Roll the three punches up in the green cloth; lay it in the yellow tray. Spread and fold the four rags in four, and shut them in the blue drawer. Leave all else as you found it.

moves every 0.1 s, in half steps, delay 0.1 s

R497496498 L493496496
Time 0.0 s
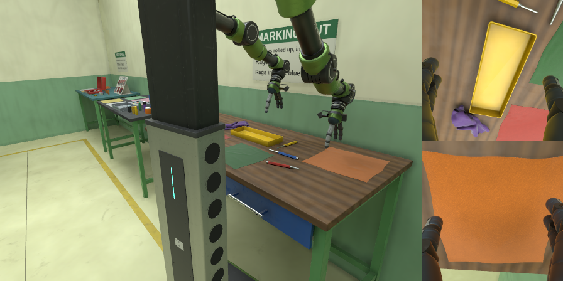C519 R644600520500600500569500572126t500425646i512574647m488574647e600514474 L590573595500600500431500428126t500575645i512426647m488426647e544475559

E491505
E468491
R497498498 E435470
E401445
E376426
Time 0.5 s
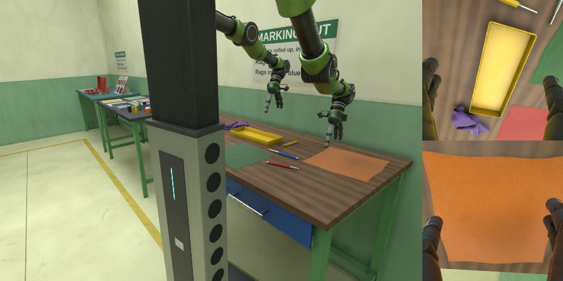C519 R644600520500600500569500572126t500425646i512574647m488574647e600513474 L590573595500600500431500428126t500575645i512426647m488426647e543475559

E363418
E365419
E381428
E411446
E447468
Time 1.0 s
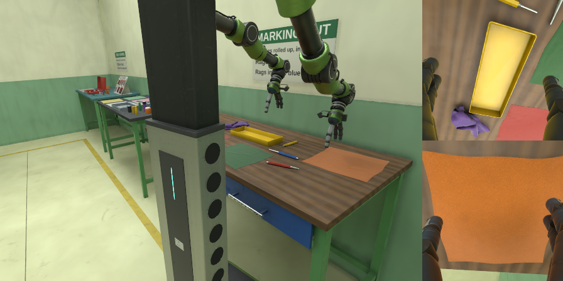C519 R644600520500600500569500572126t500425646i512574647m488574647e600513474 L590573595500600500431500428126t500575645i512426647m488426647e543475559

hold
hold
hold
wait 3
E502500
E512500
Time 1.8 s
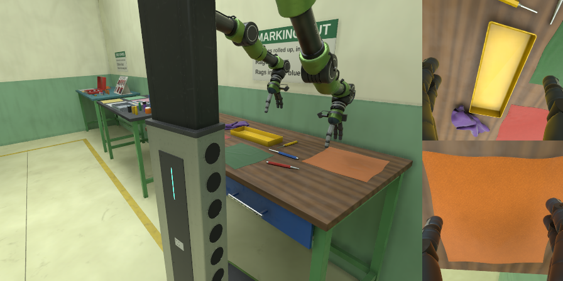C519 R644600520500600500569500572126t500425646i512574647m488574647e600513474 L590573595500600500431500428126t500575645i512426647m488426647e543475559

E532500
E557500
E584500
E610500
E632500
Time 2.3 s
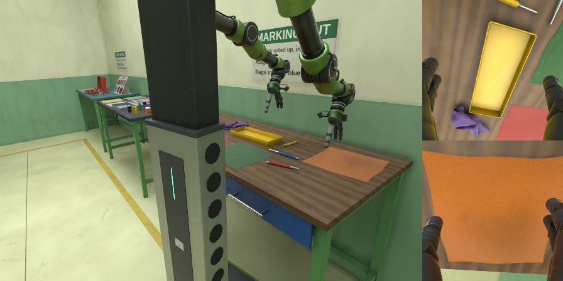C519 R644600520500600500569500572126t500425646i512574647m488574647e600513474 L590573595500600500431500428126t500575645i512426647m488426647e543475559

E651500
E665500
E675500
E679500
E678500
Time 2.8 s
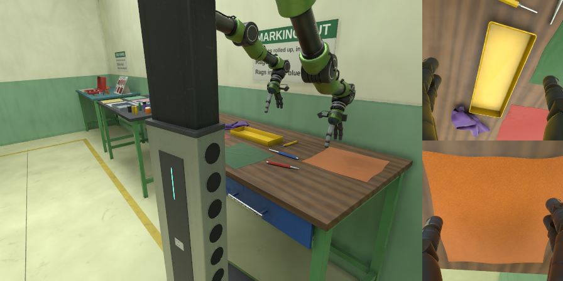C519 R644600520500600500569500572126t500425646i512574647m488574647e600513474 L590573595500600500431500428126t500575645i512426647m488426647e543475559

E671500
E660500
E644500
E624500
E600500
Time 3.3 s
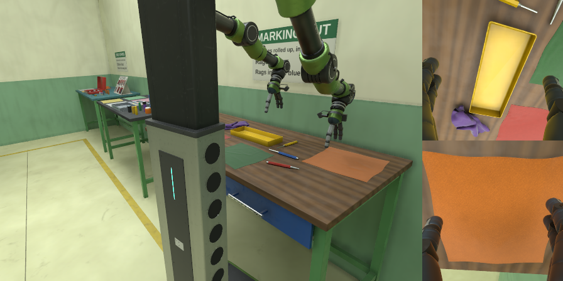C519 R644600520500600500569500572126t500425646i512574647m488574647e600513474 L590573595500600500431500428126t500575645i512426647m488426647e543475559

E573500
E545500
hold
hold
hold
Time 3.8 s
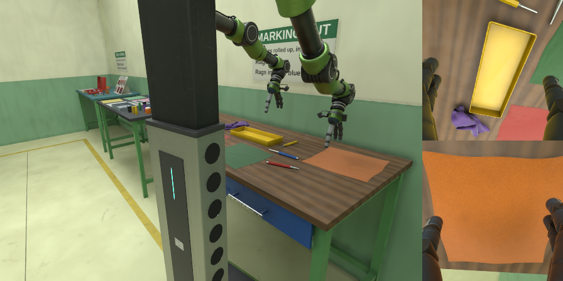C519 R644600520500600500569500572126t500425646i512574647m488574647e600513474 L590573595500600500431500428126t500575645i512426647m488426647e543475559

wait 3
E499500
E487504
E461512
E427523
E394533
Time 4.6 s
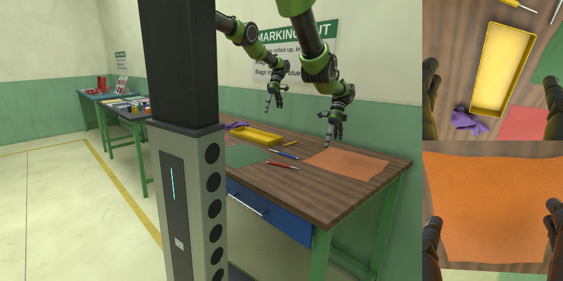C519 R644600520500600500569500572126t500425646i512574647m488574647e600513474 L590573595500600500431500428126t500575645i512426647m488426647e543475559

E372540
E363543
E370541
E391535
E424524
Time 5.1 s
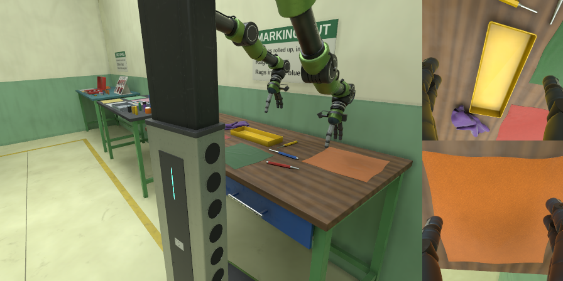C519 R644600520500600500569500572126t500425646i512574647m488574647e600513474 L590573595500600500431500428126t500575645i512426647m488426647e543475559

hold
hold
hold
hold
hold
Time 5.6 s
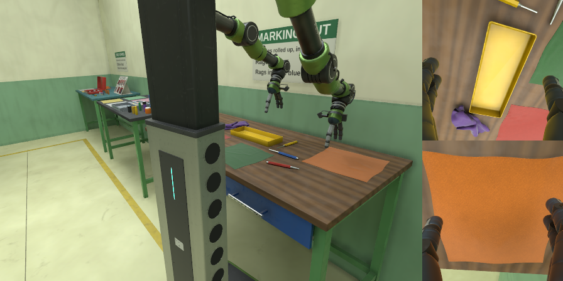C519 R644600520500600500569500572126t500425646i512574647m488574647e600513474 L590573595500600500431500428126t500575645i512426647m488426647e543475559

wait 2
B498501499
B492504498
B483508496
B474513494
B466517491
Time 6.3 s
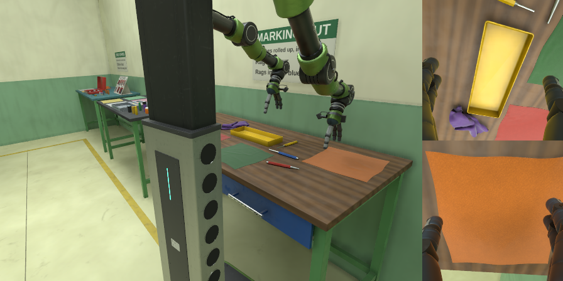C519 R639601516499600500570501572126t500425646i512574647m488574647e593514470 L587574592499600500430499428126t500575645i512426647m488426647e538475556

B458521489
B452524488
B447526486
B443528485
B440530484
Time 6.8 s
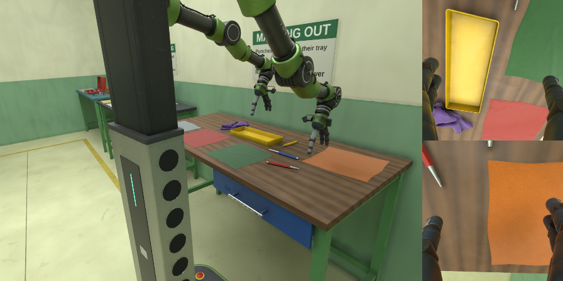C519 R613600499500600500573500568126t500425646i512574647m488574647e566514456 L564573577500600500427500432126t500575645i512426647m488426647e516475544

B439531484
B438531484
B439530485
B441529485
B445528485
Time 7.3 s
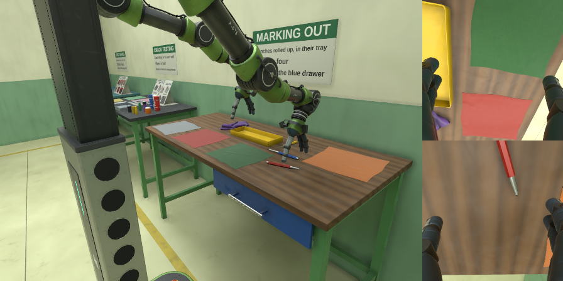C519 R581599481500600500577500564126t500425646i512574647m488574647e532513440 L537573562500600500423500436126t500575645i512426647m488426647e486475532

B450525486
B456522489
B462519491
B470515492
B478510494
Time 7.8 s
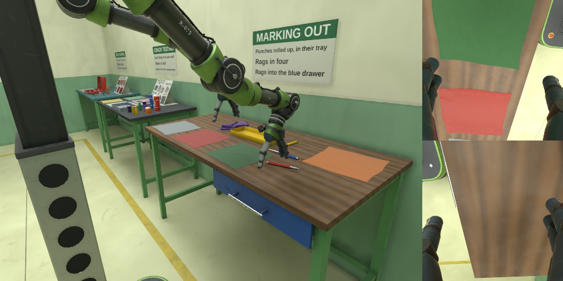C519 R558599469500600500580500561126t500425646i512574647m488574647e509513431 L517573552500600500420500439126t500575645i512426647m488426647e466476524

B487506497
hold
hold
hold
hold
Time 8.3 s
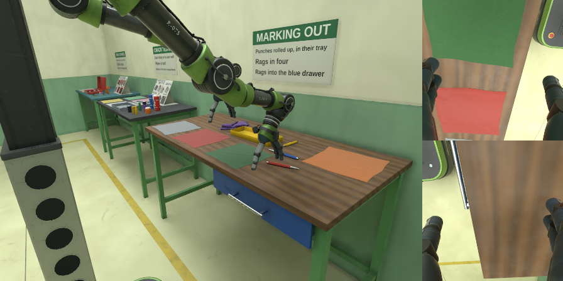C519 R556600468500600500580500560126t500425646i512574647m488574647e505513430 L515573550500600500420499440126t500575645i512426647m488426647e463476523

hold
hold
hold
hold
hold
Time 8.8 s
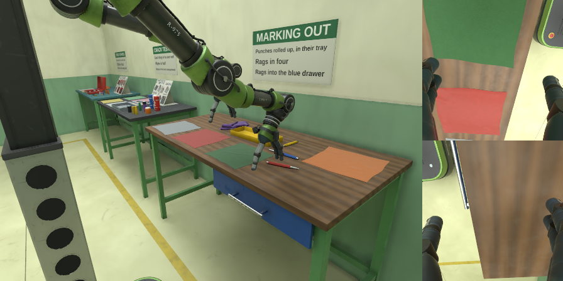C519 R555600468500600500580500560126t500425646i512574647m488574647e504514429 L515573550500600500420500440126t500575645i512426647m488426647e463475523

hold
hold
hold
hold
hold
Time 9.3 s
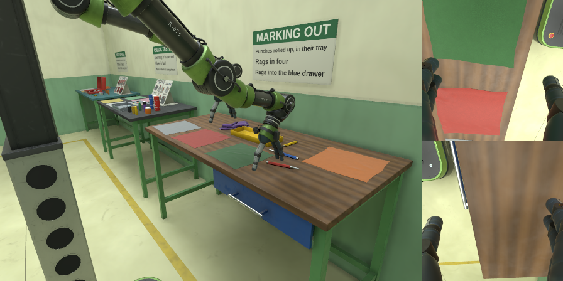C519 R556600468500600500580500560126t500425646i512574647m488574647e504514429 L515573550500600500420500440126t500575645i512426647m488426647e463475523

L494496497501502499500
L499500499501508496500
L506504503501518493500
L514508506501532487500
L520512508503548483500
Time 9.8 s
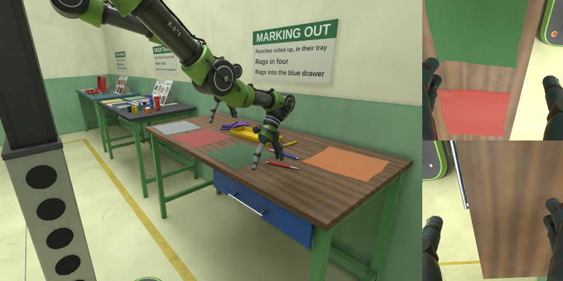C519 R556600468500600500580500560126t500425646i512574647m488574647e505513429 L517574551503600500416503446126t500575645i512426647m488426647e462478522

L524512510504562479500e486560480
L524512510504574479500e480566475
L521510507506584480500e476574470
L514506506508590486500e473574468
L503502503510596490500e473574468
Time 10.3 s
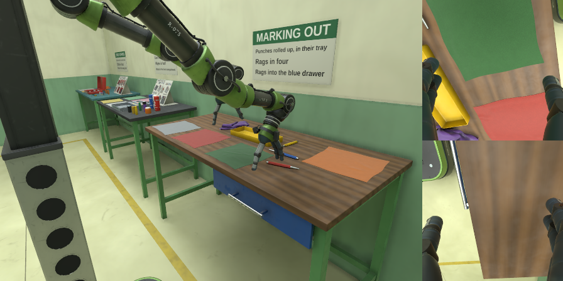C519 R556600468500600500580500560126t500425646i512574647m488574647e505513429 L523577554516599498401516493126t500575645i512426647m488426647e458492517

L493498501510596499500
L482492502511594506500
L472488503513588510500
L465484504511580514500
L462482504511568517500
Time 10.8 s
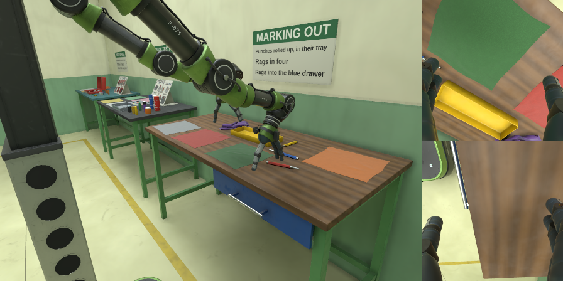C519 R556600468500600500580500560126t500425646i512574647m488574647e505513429 L520576554511599496416512554126t500575645i512426647m488426647e451506509

L462482504510556518500
L466484503510542515500
L475488503507528513500
L484492502504516507500
hold
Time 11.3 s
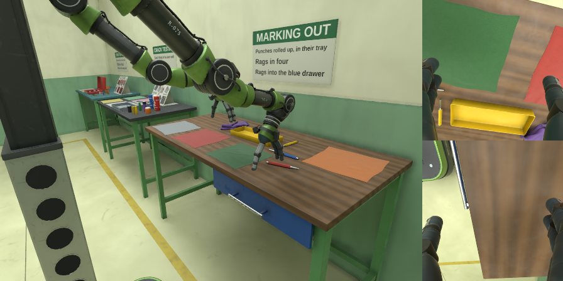C519 R556600468500600500580500560126t500425646i512574647m488574647e505513430 L514574555500600500434500576126t500575645i512426647m488426647e447512506

hold
L496498499
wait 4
L496498499
L494496497
hold
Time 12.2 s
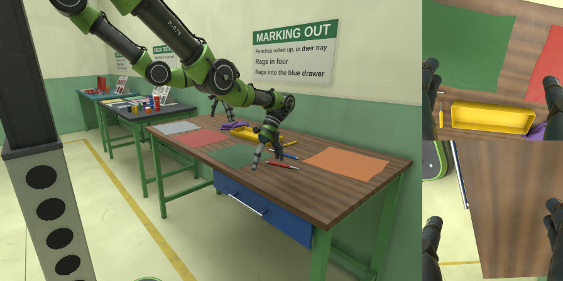C519 R556600468500600500580500560126t500425646i512574647m488574647e505513430 L514573555500600500435500576126t500575645i512426647m488426647e446513506

hold
hold
hold
R497498500503496497500t500501500i500499500m500499500 Lt500498501i500501501m500501501
R500498503506492491500t500503500i500497500m500497500 Lt500494502i500505502m500505502
R500498506510486484500t500505502i500497501m500497501 Lt500496501i500502501m500502501
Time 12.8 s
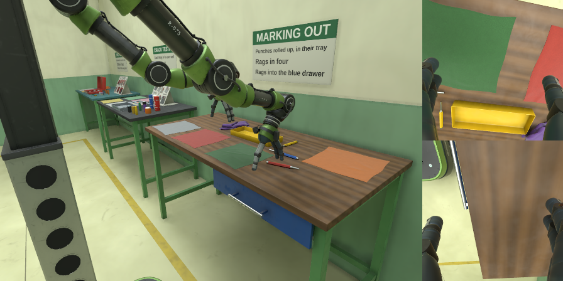C519 R556600468501600501579499561126t500426646i512572647m488572647e504514429 L513573555500600500435500576126t500573646i512427647m488427647e446513505

R499494507514480477500t500503500i500498500m500498500 Lt500493503i500506502m500506502
R496492507515472473500t500503501i500498501m500498501 Lt500500499i500501499m500501499
R494492509515468473500t500509502i500492502m500492502 Lt500495499i500506499m500506499
R492490509511464474500t500503499i500497499m500497499 Lt500494497i500508498m500508498
R489490509504460479500 Lt500498500i500499500m500499500
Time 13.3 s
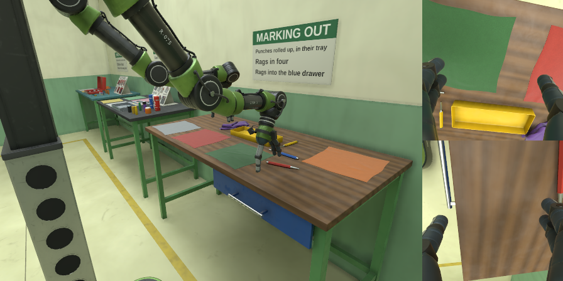C519 R556599470516598512565480573113t500435648i512566648m488566648e492524422 L513573555500600500435500576113t500566646i512435647m488435647e446513505

R486488509500456483500t500499498i500500498m500500498 Lt500491501i500506501m500506501
R484486507496454487500t500501500i500499500m500499500 Lt500496499i500505499m500505499
R482486507493454490500t500510502i500492502m500492502 Lt500491499i500509499m500509499
R479486507490452490500t500504500i500495500m500495500 Lt500492499i500508499m500508499
R479484507490452490500 Lt500491499i500510499m500510499
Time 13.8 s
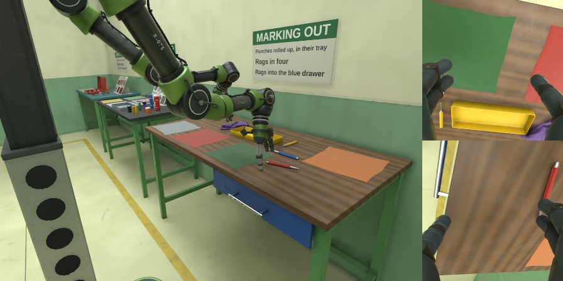C519 R554597472520597516537477590104t500440647i512561648m488561648e485529420 L514573555500600500435500576095t500556646i512443647m488443647e446513505

R479484507490452490500t500500499i500499499m500499499 Lt500495500i500504500m500504500
R480484506490452490500i500501499m500501499 Li500502500m500502500
R479486507490452490500t500505501i500496501m500496501 Lt500495500i500508500m500508500
R479486507490452490500t500501500i500497500m500497500 Li500512500m500512500
R479486507490452490500t500503499i500496500m500496500 Lt500488500i500512500m500512500
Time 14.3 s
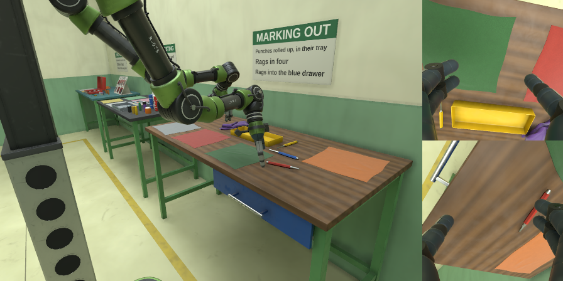C519 R550594474521596517504482598099t500441647i512558647m488558647e479531419 L513573555500600500435500576076t500548646i512454647m488454647e446513505

R480486506490454490500i500497499m500497499 Lt500497500i500501500m500501500
R480484506490454490500t500503499i500496499m500496499 Lt500490500i500505500m500505500
R480486506490452490500t500505500i500496500m500496500 Lt500495500i500505500m500505500
R480486506491452489500t500506501i500496501m500496501 Lt500491500i500509500m500509500
R477486506491452489500t500514501i500490501m500490501 Lt500495500i500505500m500505500
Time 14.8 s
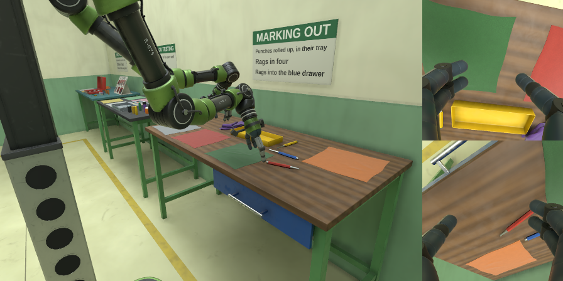C519 R546591475522596517471490595089t500446646i512553647m488553647e473534415 L513573555500600500435500576057t500537646i512463647m488463647e446513505

R477484506489452489500t500505500i500495500m500495500 Lt500495500i500505500m500505500
R473484507487452490500t500501500i500499500m500499500
R470484507489454492500t500505499i500495499m500495499 Lt500491498i500507499m500507499
R462486507487454493500t500499500i500501500m500501500 Lt500498500i500502500m500502500
R456486507487454496500t500503500i500498500m500498500 Lt500501500
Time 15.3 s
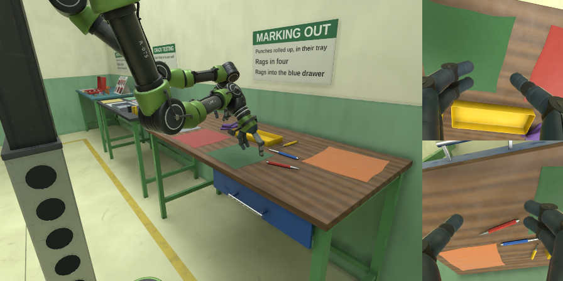C519 R541588477523596517442499581073t500455646i512546647m488546647e467536411 L513573555500600500435500576041t500528645i512470646m488470646e446513505

R452486509486452497500t500499500
R449486509486452497500i500500499m500500499
R448486507486452497500t500503500i500497500m500497500
R446484509486452497500t500502500
R446484509487452499500t500504499i500497500m500497500
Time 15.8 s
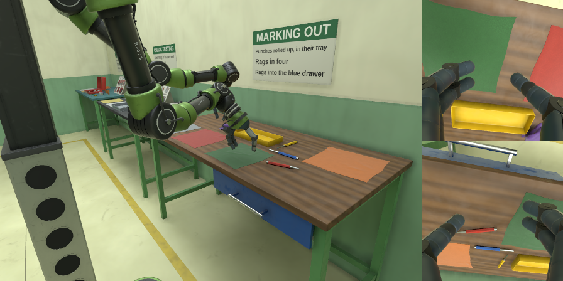C519 R531586478519597514419508558071t500456646i512544647m488544647e461538406 L513573555500600500435500576045t500532645i512469647m488469647e446513505

R448484510487452499500t500501500i500497500m500497500
R448486507487452501500t500503500i500497500m500497500
R448486507489452500500t500501500
R446486509489452500500t500504500i500498500m500498500
R446486509489452500500t500501500i500499500m500499500
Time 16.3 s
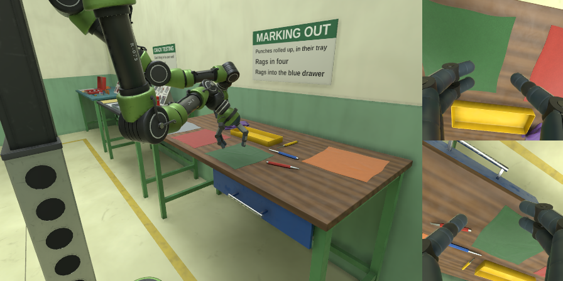C519 R521583480515598512404512527065t500459645i512541647m488541647e457539401 L513573555500600500435500576045t500532645i512469647m488469647e446513506

R446484509489452500500t500504500i500497500m500497500
R448484507490452501500t500501500i500499500m500499500
R446484509490452501500t500504500i500497500m500497500
R448486507490452501500t500501500i500499500m500499500
R446486509492452503500t500504500i500497500m500497500
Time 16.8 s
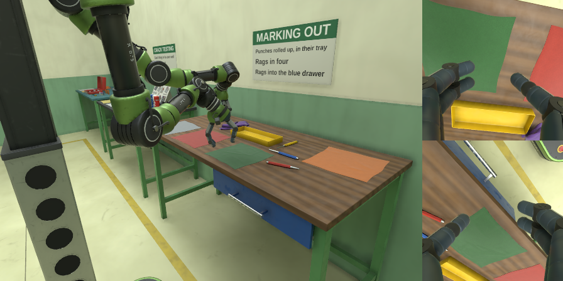C519 R511580482511599508401512494058t500463646i512539647m488539647e454540396 L513573555500600500435500576045t500532645i512469647m488469647e446513506

R449486509492450503500t500501500i500497500m500497500
R448486507492450503500t500503500
R446484509492450503500t500500499i500497500m500497500
R446484509492452503500t500499500i500498500m500498500
R446484509493452504500t500501500i500499500m500499500
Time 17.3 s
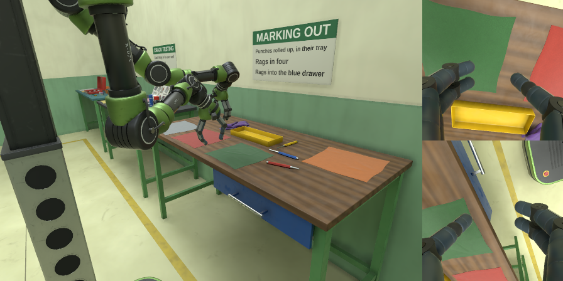C519 R500578483508600505409509460053t500465645i512535647m488535647e453540393 L513573555500600500435500576045t500532645i512469647m488469647e446512506

R448486507493452504500t500504500i500498500m500498500
R448486507493450504500t500502500i500497500m500497500
R446486509494450506500t500504499i500496499m500496499
R448486510494450506500t500501500i500497500m500497500
R449486509494452506500t500503500i500498500m500498500
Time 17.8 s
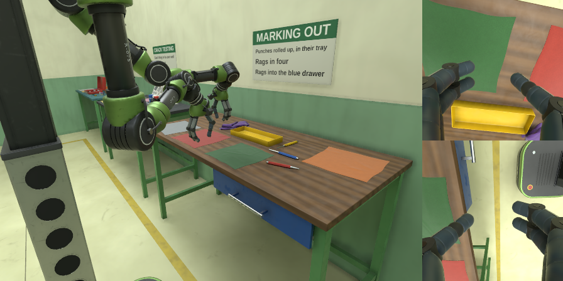C519 R490575485503600502427504432046t500468645i512532646m488532646e452540391 L513573555500600500435500576045t500532645i512469647m488469647e446512506

R452486509496456504500t500500501i500500501m500500501
R460488506497464506500i500499500m500499500
R470492504499474504500t500499500
R482494502499484501500
hold
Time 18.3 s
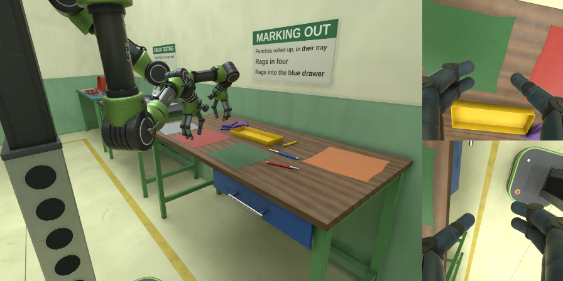C519 R483573486500600500445500417045t500468645i512531647m488531647e452540391 L513573555500600500435500576045t500532645i512469647m488469647e446512506

R496498499
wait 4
R497498497
R496498496
hold
hold
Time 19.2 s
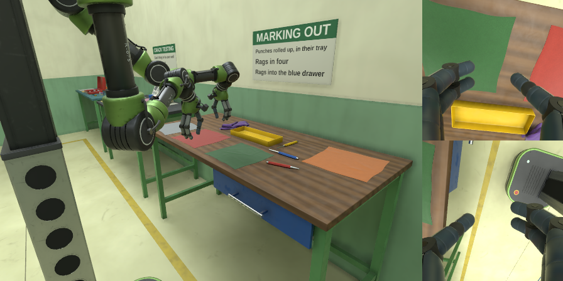C519 R482573486501600500446500416045t500468645i512531647m488531647e452540390 L513573555500600500435500576045t500532645i512469647m488469647e446512506

hold
hold
B502499500
B507497500
R500500500 B514493500
B521489500
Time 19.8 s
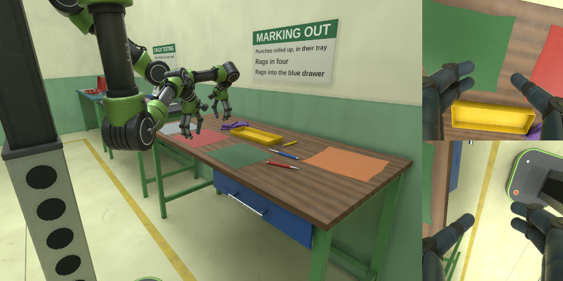C519 R483573486501600500446501416045t500468645i512531647m488531647e455540391 L515573556500600500435500576045t500532645i512469647m488469647e449512506

B529485500
B536482500
B541479501
B545477501
B549475500
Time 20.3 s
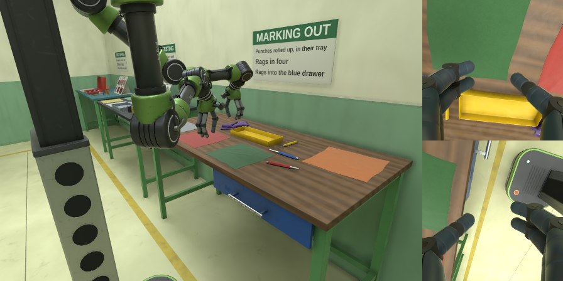C519 R504573490501600500446500416045t500468645i512531647m488531647e477540395 L535573560500600500435500576045t500532645i512469647m488469647e471512510

B553474500
B555473500
B555472501
B555472501
B554472500
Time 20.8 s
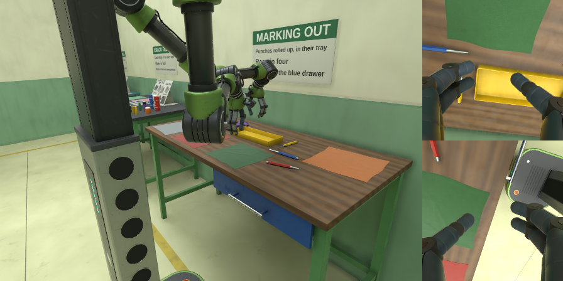C519 R536573496500600500446500416045t500468645i512531647m488531647e509540401 L566573565500600500435500576045t500532645i512469647m488469647e503512516

B552474500
B549475500
R496498499500500500500 B545477500
B540480500
R496498499 B534483501
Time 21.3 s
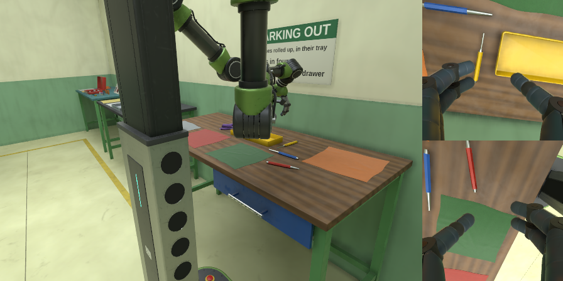C519 R565573501500600500446500416045t500468645i512531647m488531647e537540406 L596573570500600500435500576046t500532645i512469647m488469647e530513521

B527486501
B520490500
B513494500
hold
hold
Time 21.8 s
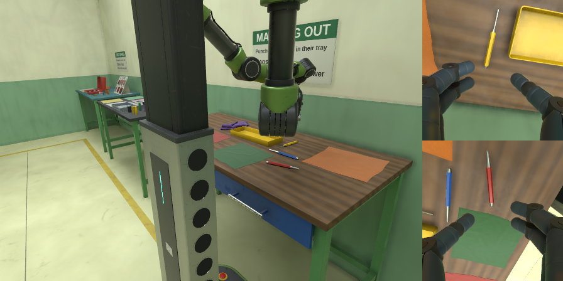C519 R578573504500600500446500416045t500468645i512531647m488531647e547540408 L609573573500600500435500576046t500532645i512469647m488469647e541513523

hold
hold
hold
hold
hold
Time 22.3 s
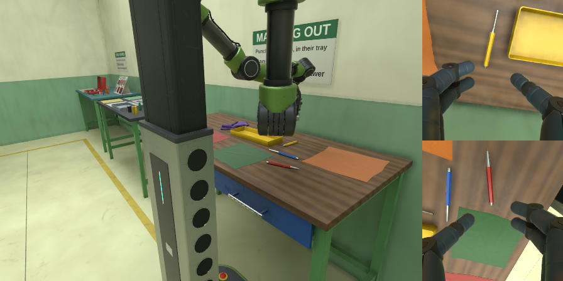C519 R577573504500600500446500416045t500468645i512531647m488531647e547540408 L607573573500600500435500576046t500532645i512469647m488469647e541512523

hold
hold
hold
hold
hold
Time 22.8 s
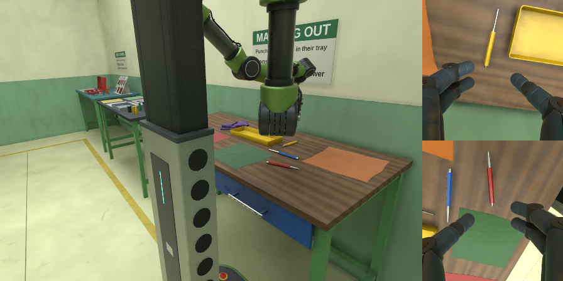C519 R577573504500600500446500416045t500468645i512531647m488531647e547540408 L608573573500600500435500576046t500532645i512469647m488469647e541513523

hold
hold
R499506499e500508503 L499506499e501504501
R497520497e500522503 L497520497e501518501
R497538497e501538501 L497538497e501536501
